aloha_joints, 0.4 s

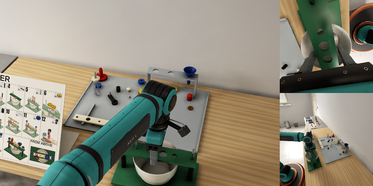R joints 11 -15 113 0 82 -107, 492 -84 971, 0 0 -100, -99 -10 0, 66. Base. Camera -219 -282 1801, 74 26 -62, 33 -94 0
[0.191, -0.264, 1.971, -0.003, 1.435, -1.866, 0.60, 0.000, 0.000, 0.000]

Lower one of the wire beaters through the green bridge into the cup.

[0.192, -0.263, 1.948, 0.000, 1.458, -1.868, 0.59, 0.000, 0.000, 0.000]
